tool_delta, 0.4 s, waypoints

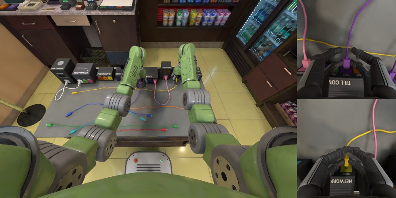R 219 629 549, 0 100 -2, -100 0 -5, 0, tips 18 -3 146, 18 6 147, -18 10 146, -18 -11 146. L -62 628 516, 0 100 -4, -100 0 -4, 20, tips 18 18 146, 18 -18 146, -18 -13 146, -18 15 146. Base. Head 0 58. Camera 671, 0 85 53, 100 0 0

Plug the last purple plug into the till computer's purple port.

R493499499500499500500t500530479i500457465m500458470r500541471 L492499499500500500499t500500500i500500500m500542471r500457471 B500500500 E499500
